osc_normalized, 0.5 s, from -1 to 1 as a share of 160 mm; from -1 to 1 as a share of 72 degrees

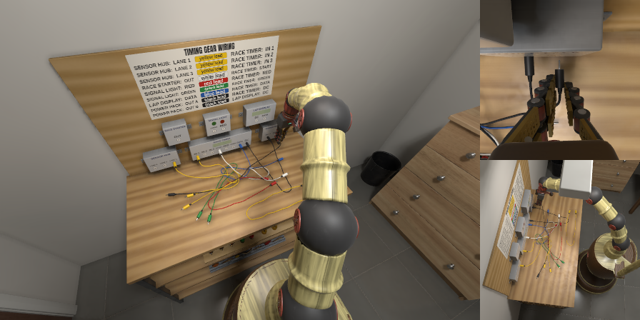R 700 -335 74, 18 1 -98, 2 -100 0, 12. Base. Head -22 48. Camera 52 158 777, 62 -25 -74, -37 -93 0

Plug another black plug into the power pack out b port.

[0.076, -0.001, 0.005, -0.002, -0.005, 0.000, 1.00, 0.000, 0.000, 0.000, 0.000, 0.000]
